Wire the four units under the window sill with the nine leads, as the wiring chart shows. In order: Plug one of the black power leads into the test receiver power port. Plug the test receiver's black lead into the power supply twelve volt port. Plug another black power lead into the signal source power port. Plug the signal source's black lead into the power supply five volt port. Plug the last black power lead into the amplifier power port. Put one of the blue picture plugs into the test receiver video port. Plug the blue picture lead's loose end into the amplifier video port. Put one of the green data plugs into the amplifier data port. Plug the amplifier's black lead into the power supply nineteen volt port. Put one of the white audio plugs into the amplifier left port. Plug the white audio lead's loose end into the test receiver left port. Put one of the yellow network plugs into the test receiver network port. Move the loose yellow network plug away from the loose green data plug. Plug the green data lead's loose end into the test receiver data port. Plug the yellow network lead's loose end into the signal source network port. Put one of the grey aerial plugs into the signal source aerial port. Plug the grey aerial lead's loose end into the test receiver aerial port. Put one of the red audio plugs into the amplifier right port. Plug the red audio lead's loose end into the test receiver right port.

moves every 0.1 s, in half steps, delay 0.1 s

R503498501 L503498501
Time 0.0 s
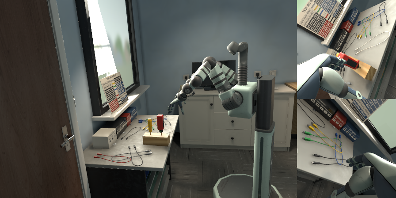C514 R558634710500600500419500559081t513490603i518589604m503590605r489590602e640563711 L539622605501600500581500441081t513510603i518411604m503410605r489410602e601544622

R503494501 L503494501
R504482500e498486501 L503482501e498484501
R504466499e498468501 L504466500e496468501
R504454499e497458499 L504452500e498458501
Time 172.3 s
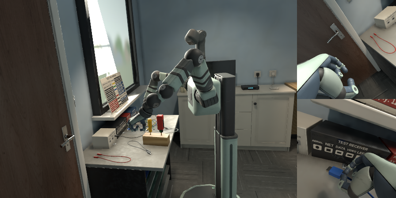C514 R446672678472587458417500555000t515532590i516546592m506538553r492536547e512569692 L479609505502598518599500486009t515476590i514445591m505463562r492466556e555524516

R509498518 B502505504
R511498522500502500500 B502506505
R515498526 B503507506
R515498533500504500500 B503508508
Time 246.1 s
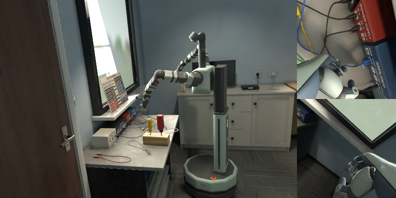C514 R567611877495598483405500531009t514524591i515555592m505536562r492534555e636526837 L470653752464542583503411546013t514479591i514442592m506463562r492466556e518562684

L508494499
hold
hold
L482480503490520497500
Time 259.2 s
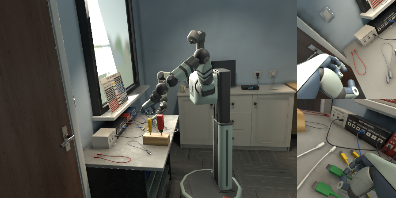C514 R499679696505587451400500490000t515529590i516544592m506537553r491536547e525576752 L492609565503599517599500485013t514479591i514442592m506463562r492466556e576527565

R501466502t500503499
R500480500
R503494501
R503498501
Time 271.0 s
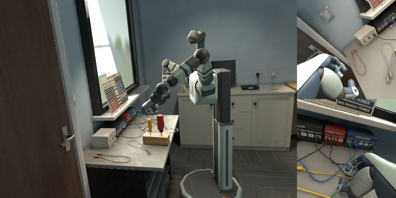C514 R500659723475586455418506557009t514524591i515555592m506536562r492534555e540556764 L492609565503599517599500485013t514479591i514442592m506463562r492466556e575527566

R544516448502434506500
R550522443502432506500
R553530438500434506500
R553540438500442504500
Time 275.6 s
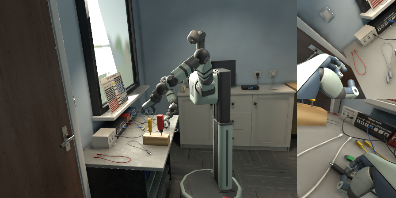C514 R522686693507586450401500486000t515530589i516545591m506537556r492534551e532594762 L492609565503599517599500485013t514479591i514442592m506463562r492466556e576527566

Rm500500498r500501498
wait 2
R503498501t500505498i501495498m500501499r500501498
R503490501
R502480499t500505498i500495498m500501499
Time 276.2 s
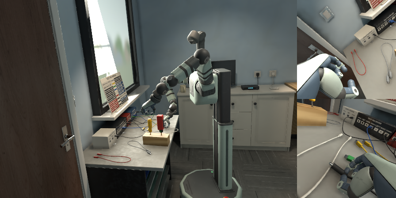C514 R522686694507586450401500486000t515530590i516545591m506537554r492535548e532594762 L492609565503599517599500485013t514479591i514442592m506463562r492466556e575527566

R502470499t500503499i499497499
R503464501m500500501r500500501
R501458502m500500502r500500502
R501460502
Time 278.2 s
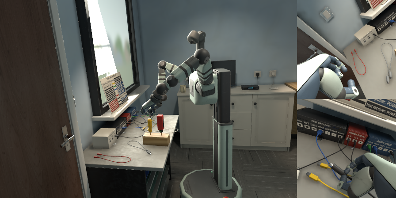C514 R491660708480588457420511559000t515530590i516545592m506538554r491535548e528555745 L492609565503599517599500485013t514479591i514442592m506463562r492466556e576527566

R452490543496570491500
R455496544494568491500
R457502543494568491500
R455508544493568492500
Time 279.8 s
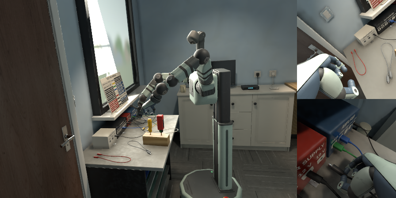C514 R455676737454588487525527593000t514530591i516545592m506537554r491536548e516579726 L492609565503599517599500485013t514479591i514442592m506463562r492466556e576527566

hold
hold
R495502504499506503500
R487504505498510505500
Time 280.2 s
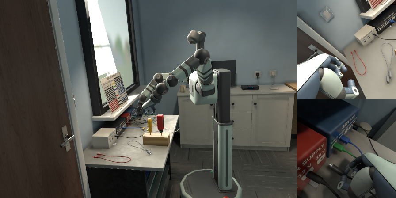C514 R455676737454588487526527593000t514530591i516545592m506537556r492535549e516579726 L492609565503599517599500485013t514479591i514442592m506463562r492466556e576527566

R484504504
R486502503501504502500
R493500503501502502500
hold
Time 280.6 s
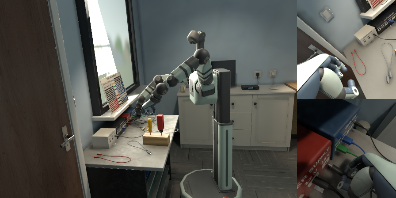C514 R451677738451587489530528591000t514530591i516545592m506537556r492535549e515583724 L492609565503599517599500485013t514479591i514442592m506463562r492466556e576527566

hold
hold
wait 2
R501498502
R498498505
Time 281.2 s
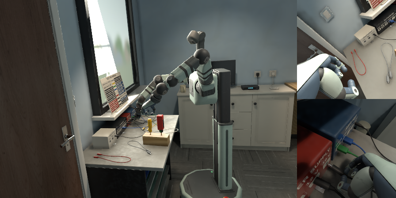C514 R451677738451586489529528591000t514530591i516545592m506537556r492535549e515583724 L492609565503599517599500485013t514479591i514442592m506463562r492466556e576527566

R498498505
R497500503
R496500501
R496498501
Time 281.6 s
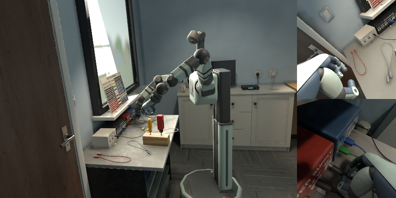C514 R450677738451586489529528591000t514530591i516545592m506537556r492535549e515584723 L492609565503599517599500485013t514479591i514442592m506463562r492466556e576527566

hold
Rt501504498
Rt502505498i501495498m500500499r500501499
Rt502506497i501494497m500500498
R499496503t502508497i501493496r500501498
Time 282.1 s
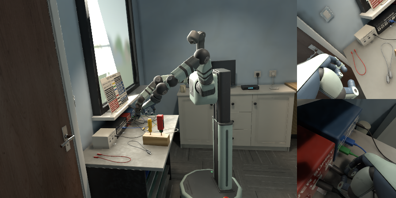C514 R450677738451587489529528591000t514530590i516545592m506537555r491535549e515585723 L492609565503599517599500485013t514479591i514442592m506463562r492466556e576527566

R499492503502502506500t502510495i501490494
R498488505502504510500
R498488505503504512500t502510495m500500499
R498488505503504512500
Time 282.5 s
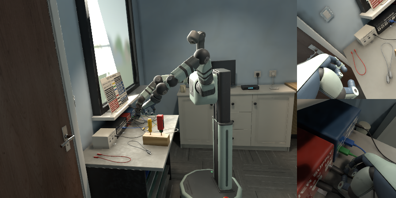C514 R450676739448585491530528591000t513531590i517545592m506537554r491536547e515584723 L492609565503599517599500485013t514479591i514442592m506463562r492466556e576527566

R493490503
R488492503
R484492504501500502500
R482492503
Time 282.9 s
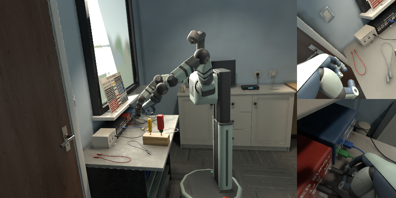C514 R449675740445583493530528591000t512532589i517545593m506537553r491536547e515584723 L492609565503599517599500485013t514479591i514442592m506463562r492466556e576527566

R479492502
R475492503
R473490502
R470488501
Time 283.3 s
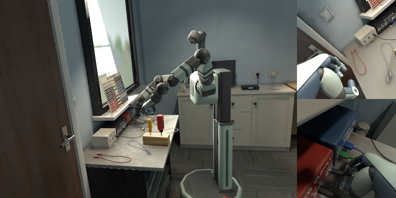C514 R448675740445584493531528591000t510533589i517546592m506537553r491536547e515585723 L492609565502599517599500485013t514479591i514442592m506463562r492466556e575527566

hold
R471490499
hold
hold
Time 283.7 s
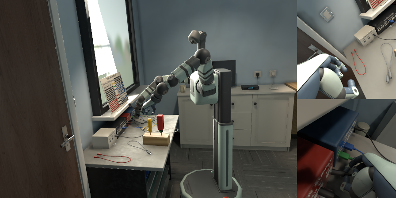C514 R448675741446584494532527591000t509533588i517546592m506537553r491536547e515586722 L492609565502599517599500485013t514479591i514442592m506463562r492466556e575527566

R477492496
R483494496
R489496494
R493498492
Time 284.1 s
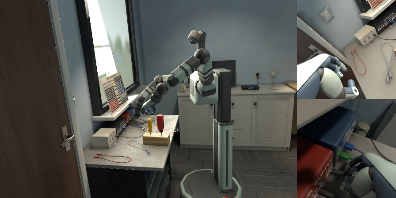C514 R448675740445583494531528591000t510533588i517546592m506537553r491536547e515585723 L492609565503599517599500485013t514479591i514442592m506463562r492466556e575527566

R493496494
hold
hold
hold
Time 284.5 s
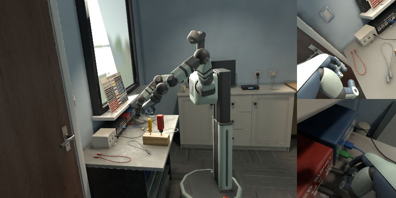C514 R449675740445583493531528591000t511533589i517546592m506537553r491536547e515584723 L492609565503599517599500486013t514479591i514442592m506463562r492466556e576527566

hold
R490496497500502504500
R491498495501506508500
R491500493501506508500
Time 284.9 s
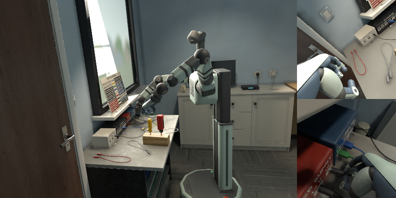C514 R449675740443582494532528591000t511533589i517546592m506537553r491536547e515584723 L492609565503599517599500485013t514479591i514442592m506463562r492466556e576527566

R489500494501506508500
R486498497
R482494499
R479490502
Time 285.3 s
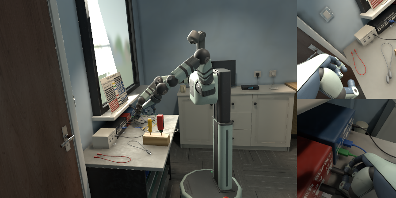C514 R448676739441581498535528589000t512533589i517546592m506537553r491536547e515587721 L492609565503599517599500485013t514479591i514442592m506463562r492466556e576527566

R475490503
R473490502
R475490503
R471488503
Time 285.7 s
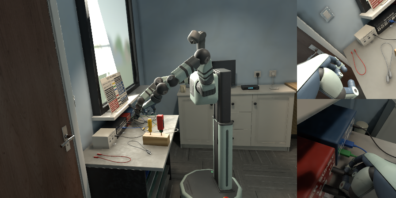C514 R447676739441581498535528589000t511533589i517546592m506537553r491536547e515588720 L492609565502599517599500485013t514479591i514442592m506463562r492466556e575527566

R467488504
hold
hold
hold
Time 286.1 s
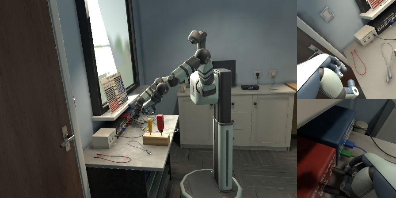C514 R446676739441581498535528589000t509533588i517548593m506537553r491536547e515589719 L493609565502599517599500485013t514479591i514442592m506463562r492466556e575527566

hold
hold
R490492502
R497494499
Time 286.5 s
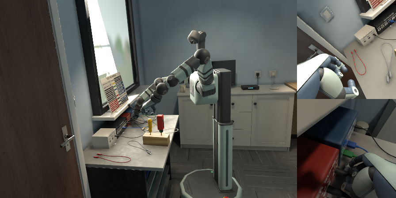C514 R445676739441581497535528589000t508534587i517548593m506537553r491536547e515589719 L492609565502599517599500485013t514479591i514442592m506463562r492466556e575527566

R499496498501500502500t506503499i500491494m500500502r500499501
Rt505496501i499499497m499499506r500498505
Rt504492503i499506499m499499507r500499505
Rt504491503i499507499r500499505
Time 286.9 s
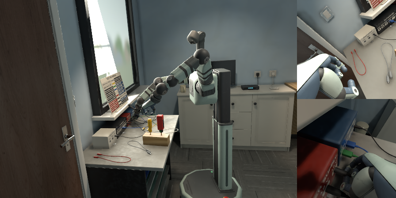C514 R445676739440580498534528590001t511530588i515550592m505536558r492534551e515588720 L492609565503598517599500486013t514479591i514442592m506463562r492466556e576527566

Rt505492503i499506499m500501503r500500506
Rt502497501i499504499m500500503r500499506
Ri500501500m500500503r500500505
Ri500499500m500500503
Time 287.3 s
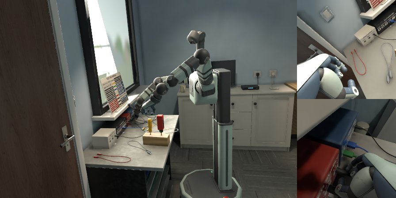C514 R445675739440580498534528590010t515523591i514556591m505536561r492533557e515588720 L492609565503598517599500485013t514479591i514442592m506463562r492466556e576527566

Rt500501499m500500503
R503498503
R513492501r500500499
R524484501m500501501
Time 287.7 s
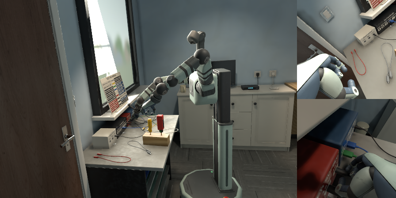C514 R445675739440580498534528590009t515524590i514555592m505536564r492534558e515587720 L492609565503598517599500485013t514479591i514442592m506463562r492466556e576527566

R530478499m500500499r500500498
R533474497r500500498
R543470494
R554464489m500500499
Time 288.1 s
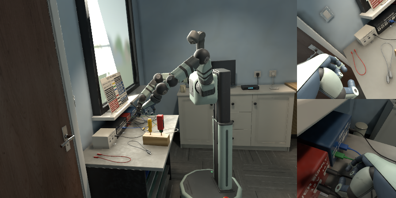C514 R453669737440580498534528590008t515525590i515555592m505536563r492534556e516577725 L492609565503599517599500485013t514479591i514442592m506463562r492466556e576527566

R563458485
R563460485
R554466489
R538476493
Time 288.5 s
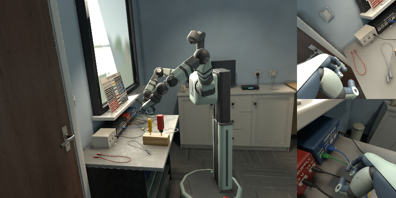C514 R466661734440580498534528590008t515525590i515555592m505536563r492534556e519565730 L492609565503599517599500485013t514479591i514442592m506463562r492466556e576527566

R520486496
hold
hold
hold
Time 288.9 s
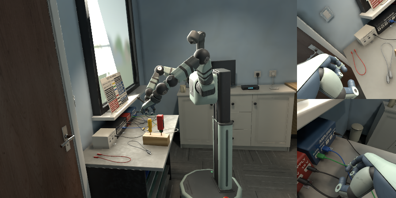C514 R468659733440580498534528590008t515525590i515555592m505536563r492534556e519563730 L492609565503599517599500485013t514479591i514442592m506463562r492466556e576527566

B500501501
B496506510
B490514527
B484523544
